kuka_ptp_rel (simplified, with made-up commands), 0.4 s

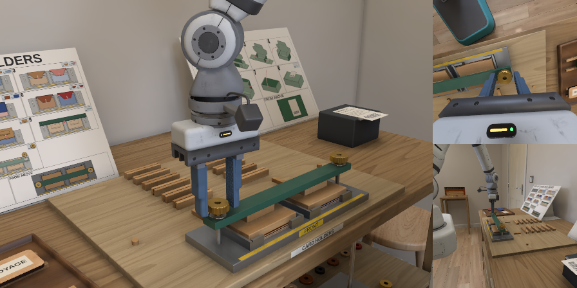R joints -29 27 122 0 31 -130, 441 216 914, 0 0 -100, 35 94 0, 40. Torso joints 524. Base. Camera 101 644 1191, 59 -74 -33, -79 -62 -2

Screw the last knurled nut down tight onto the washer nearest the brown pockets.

PTP_REL {A1 -0.02, A2 -0.06, A3 -0.04, A4 -0.13, A5 0.13, A6 -32.11}
GRIP(22.1)
